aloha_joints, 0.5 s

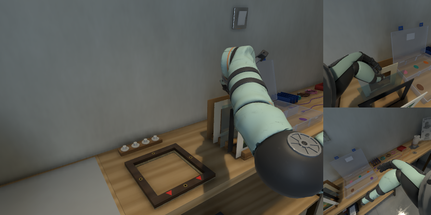R joints 113 80 -32 142 -118 105 -65, 376 -84 347, 23 78 -57, 88 -42 -22, 81, tips 13 -10 103, 18 89 104, 3 90 105. L joints -12 85 48 112 116 -68 70, 488 414 201, 23 -60 -77, -93 -36 0, 12, tips 13 -27 105, 18 -52 105, 4 -52 106. Torso joints 134. Base. Camera -120 747 413, 92 -11 -37, -13 -99 -5
[-0.211, 1.486, 0.835, 1.956, 2.023, -1.180, 1.216, 0.15, 0.013, -0.027, 0.105, 0.018, -0.052, 0.105, 0.004, -0.052, 0.106, 1.975, 1.390, -0.565, 2.484, -2.066, 1.831, -1.139, 1.00, 0.013, -0.010, 0.103, 0.018, 0.089, 0.104, 0.003, 0.090, 0.105, 0.134, 0.000, 0.000, 0.000]

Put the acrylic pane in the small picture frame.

[-0.210, 1.476, 0.786, 1.983, 1.971, -1.129, 1.218, 0.15, 0.013, -0.027, 0.105, 0.018, -0.052, 0.105, 0.004, -0.052, 0.106, 1.975, 1.390, -0.565, 2.484, -2.066, 1.831, -1.139, 1.00, 0.013, -0.010, 0.103, 0.018, 0.089, 0.104, 0.003, 0.090, 0.105, 0.134, 0.000, 0.000, 0.000]
